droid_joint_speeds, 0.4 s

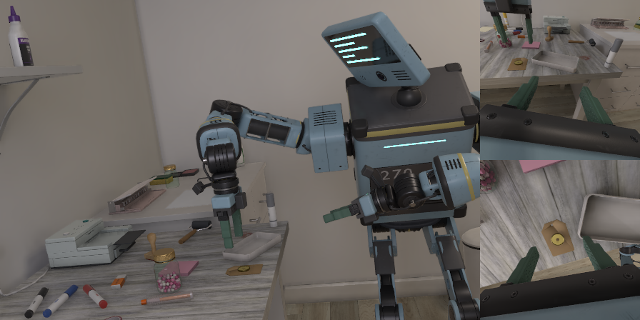R joints 5 117 19 95 113 -75 -70, 488 -501 86, 0 0 -100, -99 11 0, 76. L joints 120 4 -102 100 118 -5 135, 379 -252 87, -16 -95 -27, -97 21 -16, 72. Torso joints 280. Camera 1734 -207 494, -97 -19 -16, -17 97 -14

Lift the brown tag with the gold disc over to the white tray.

[-0.37, 0.03, 0.08, -0.10, -0.02, 0.26, -0.27, 0.31, -0.13, -0.34, -0.36, -0.10, 0.34, 1.00, 0.00, 0.35, 0.000]
